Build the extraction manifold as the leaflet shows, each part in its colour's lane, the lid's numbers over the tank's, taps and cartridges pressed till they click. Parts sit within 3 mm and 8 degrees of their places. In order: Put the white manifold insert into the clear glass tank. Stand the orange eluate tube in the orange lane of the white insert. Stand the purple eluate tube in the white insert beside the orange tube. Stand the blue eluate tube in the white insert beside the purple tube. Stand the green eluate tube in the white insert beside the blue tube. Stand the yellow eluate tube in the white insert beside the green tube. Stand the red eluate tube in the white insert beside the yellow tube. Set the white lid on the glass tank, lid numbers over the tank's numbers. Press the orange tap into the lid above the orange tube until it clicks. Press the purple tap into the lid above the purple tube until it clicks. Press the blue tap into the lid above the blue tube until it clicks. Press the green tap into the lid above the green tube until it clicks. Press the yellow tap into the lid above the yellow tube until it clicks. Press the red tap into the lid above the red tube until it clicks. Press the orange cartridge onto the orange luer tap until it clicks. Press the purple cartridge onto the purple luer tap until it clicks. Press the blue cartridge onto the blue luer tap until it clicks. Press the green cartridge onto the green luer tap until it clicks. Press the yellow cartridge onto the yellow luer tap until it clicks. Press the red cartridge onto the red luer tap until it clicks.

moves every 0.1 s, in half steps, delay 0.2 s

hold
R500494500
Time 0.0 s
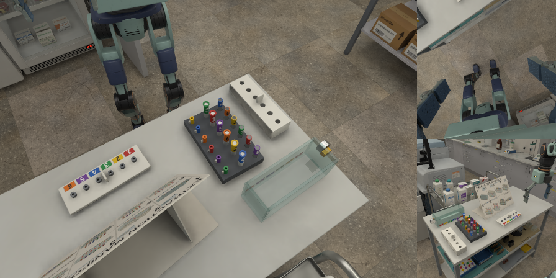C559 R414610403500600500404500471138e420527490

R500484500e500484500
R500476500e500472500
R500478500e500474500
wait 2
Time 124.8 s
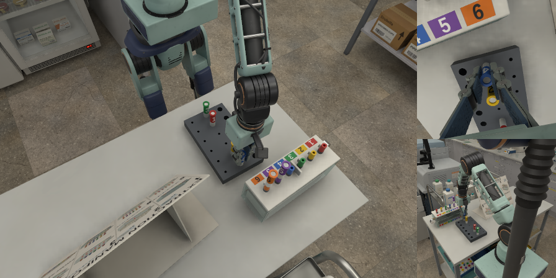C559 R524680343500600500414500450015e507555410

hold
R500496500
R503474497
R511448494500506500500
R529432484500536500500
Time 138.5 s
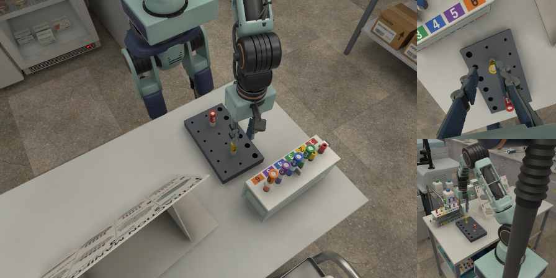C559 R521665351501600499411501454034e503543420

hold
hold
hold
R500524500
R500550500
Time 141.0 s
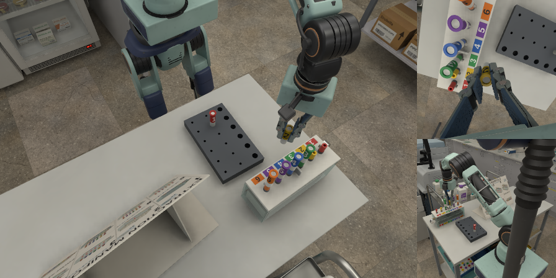C559 R553644342500600500415500553014e520556422

R562488479501552498500
R544524485501530498500
R524544491499514497500
R511548496
R503532499
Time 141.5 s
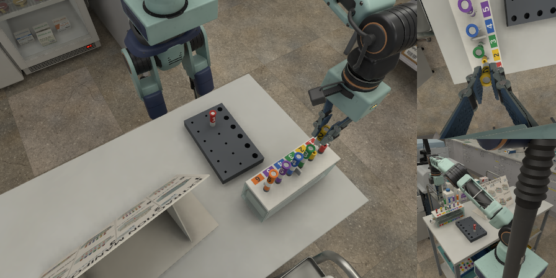C559 R568643337500600500444500583014e526569415

hold
hold
hold
R500510500
R501522498
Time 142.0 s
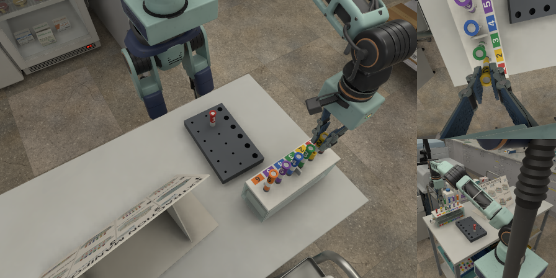C559 R568647337501600500444501583014e526570415

R500528500
R500530500501500503500
R498542504503500503500
R497552503505500504500
R497546503
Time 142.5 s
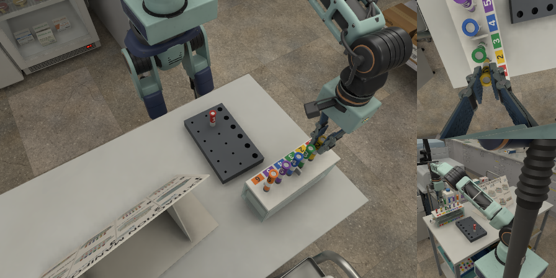C559 R568652337500600499444501583014e527572414

R497544501
R499522502504500502500
R500502500502500501500
R500498500500500500500
R500496500
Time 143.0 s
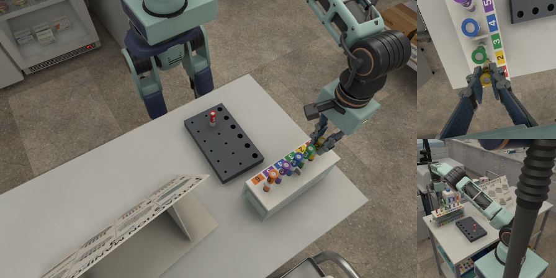C559 R568652337500600499444501583014e527572414

hold
hold
hold
R500498500500500500520
hold
hold
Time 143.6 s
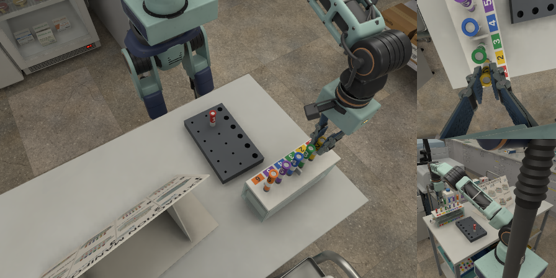C559 R568652337500600499444500583014e527571415

hold
hold
hold
R500496500
R500476500
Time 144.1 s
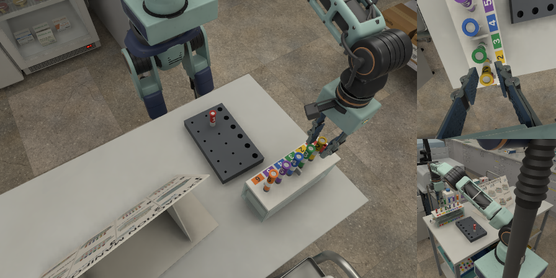C559 R568652337500600499444501583034e527571414

R497450501
R492432503e492480507
R485430509500498500500e492470514
R468458523500484500500e490448533
R445494535502468501500
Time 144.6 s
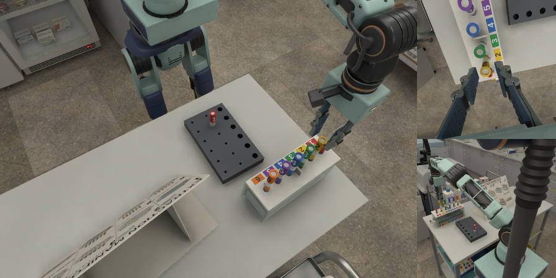C559 R567640337500600499443501583034e526568415

R428522544502456501500
R421536550500448500500
R419540554500442500500
R417540553501438503500
R418542551501436503500
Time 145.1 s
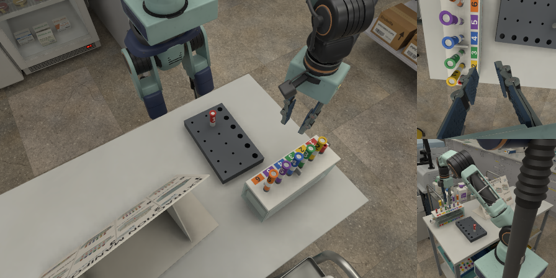C559 R548643350501600499414502551034e517547429

R416542550501436503500
R415540552501436503500
R418540551502436501500
R418540551502438501500
R419540549501444503500
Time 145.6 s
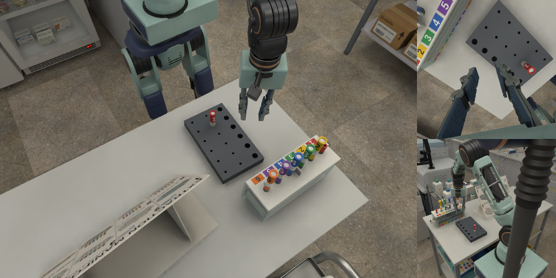C559 R525655364501600499400501492034e503535434

R421540550501450503500
R426538548502456501500
R445534535502470501500
R469528519500484500500
R490516508
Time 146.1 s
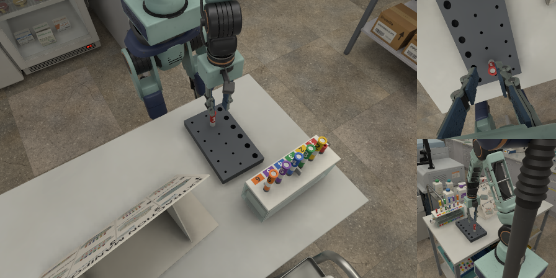C559 R505665376500600500413500451034e493530435

hold
R500500500
hold
R501504498
R501526498
R500548500
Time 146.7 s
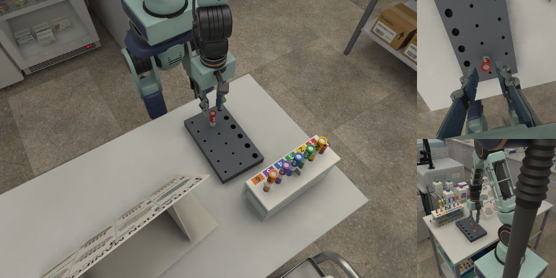C559 R504667378500600500414500449034e492531434

R500558500501502503500
R500552500501502503466e528528467
R502532501500500500500e517518481
R500510500
hold
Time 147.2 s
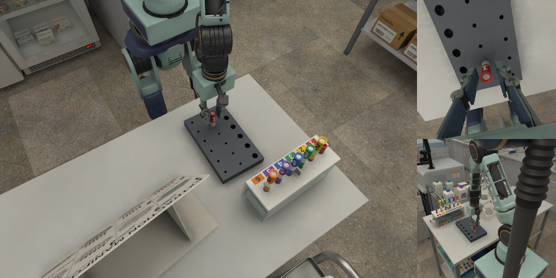C559 R504680378499600501414499450031e498537426

hold
hold
hold
hold
R500496500
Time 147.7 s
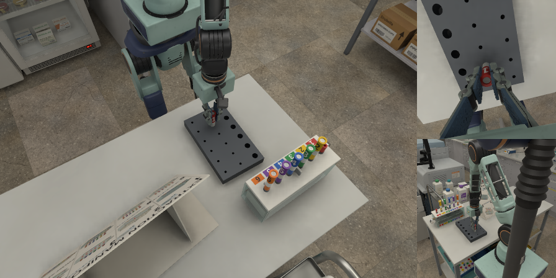C559 R504680377499600500414499449014e498537426

R503472499
R511446496500502500500
R536434483500514500500
R562436469500530500500
R582450460499542502500
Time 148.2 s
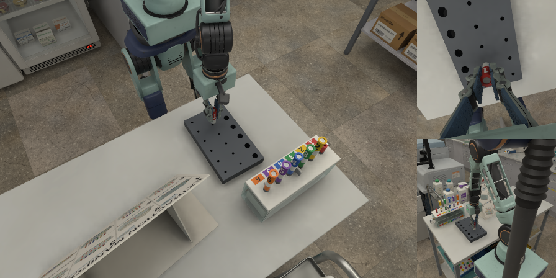C559 R505674377500600500413500450014e497534430

R592462456499552502500
R597468454500560500500
R597468454499564497500
R596468453498566499500
R596466453498568499500
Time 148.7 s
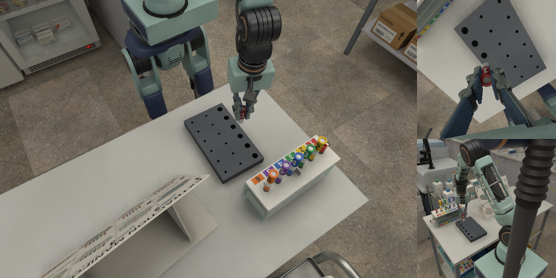C559 R530660365499600500400499496014e510540433

R597466454498568499500
R597466454498568499500
R596468453498562499500
R594468452498558499500
R588470454499550497500
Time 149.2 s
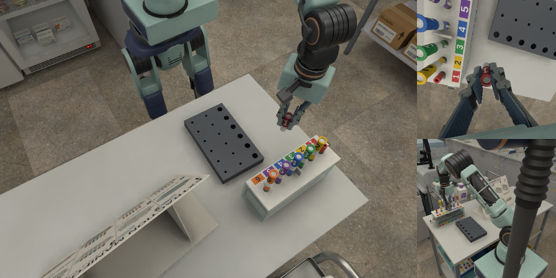C559 R556650352498600500418498557014e525555428

R577478460497540497500
R551502475497524497500
R526522485499512497500
R510520493
hold
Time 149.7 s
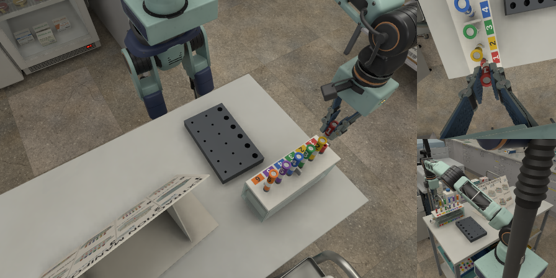C559 R576646343499600500443499582014e530572417

hold
hold
R501510498
R501518498
R500526500
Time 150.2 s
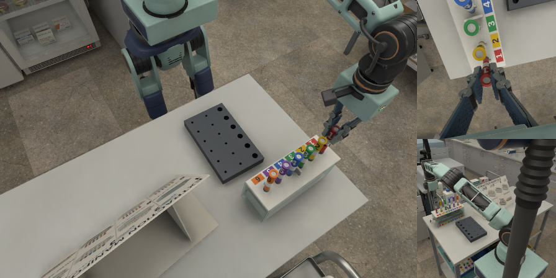C559 R576648342500600500444500583014e530573417

R499530502501500503500
R499542502503500503500
R497554501505500504500
R497548503
R497544501
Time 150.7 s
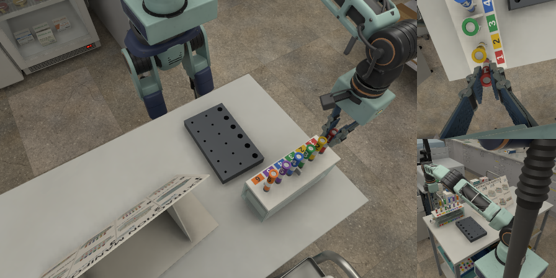C559 R576652342499600500444500583014e530575416

R500524500503500503500
R500502500502500501500e505496509
R500498500500500500500
hold
hold
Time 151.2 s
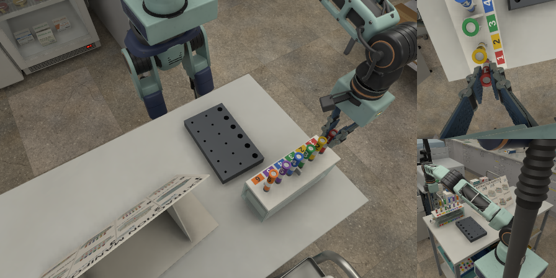C559 R576652342499600500444499583014e531575417

hold
R500496500
hold
R500496500
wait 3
R499498502500500500520
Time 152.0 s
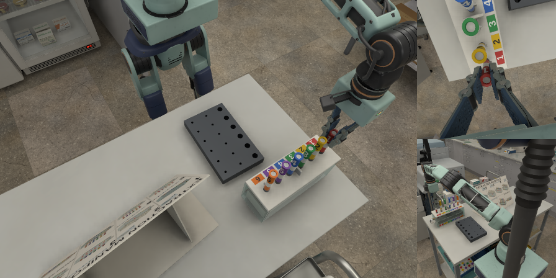C559 R576652342499600500444499583014e531574417

hold
hold
hold
hold
hold
R506490507500500500540
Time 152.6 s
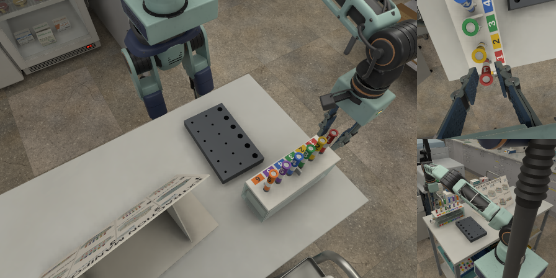C559 R576651342499600500444500583034e531574417

R516474523500500500540
R526454540500500500540
R532438556500500500540
R538428563500500500540
R541426565500500500528
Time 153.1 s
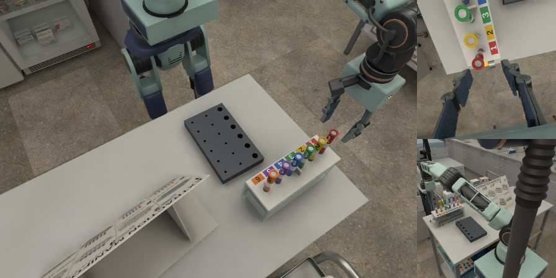C559 R581642350499600500444500583072e532569423

R536438556
R529452544
R516470527
R507488510
hold
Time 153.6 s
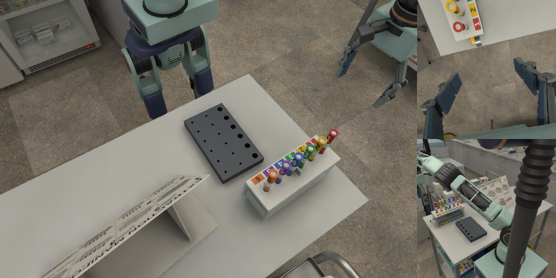C559 R590627364499600500444500583100e533563430

R500502500
hold
hold
hold
hold
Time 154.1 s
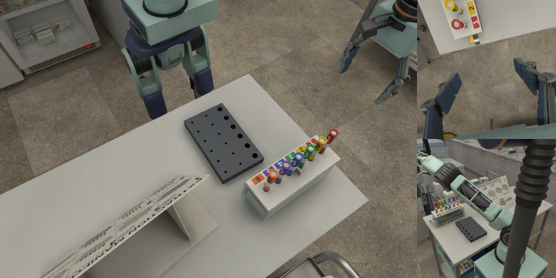C559 R590627364499600500444500583100e533563430

hold
hold
hold
hold
hold
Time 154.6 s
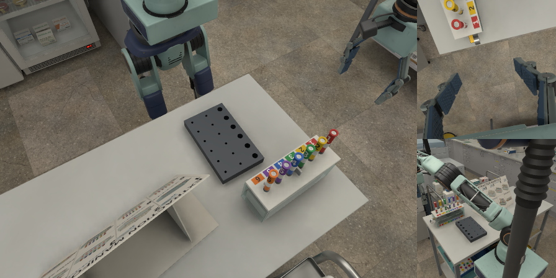C559 R590627364499600500444500583100e533563430

hold
hold
hold
hold
hold
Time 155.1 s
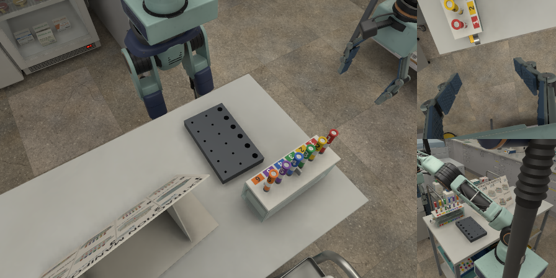C559 R590627364499600500444500583100e533563430

done
